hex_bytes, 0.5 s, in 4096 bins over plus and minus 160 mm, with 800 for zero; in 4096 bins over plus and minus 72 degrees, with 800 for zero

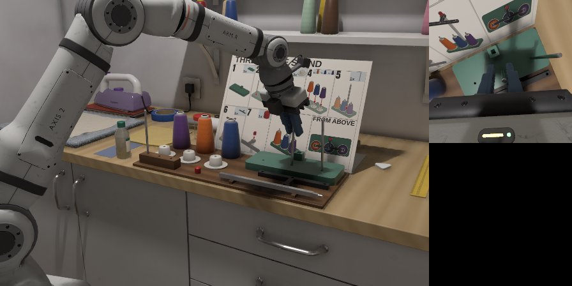R 195 297 1021, 34 90 28, 63 0 -78, 19. Camera 421, 0 31 95, 100 1 0

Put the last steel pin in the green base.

6D26AC50D8248017B1C52
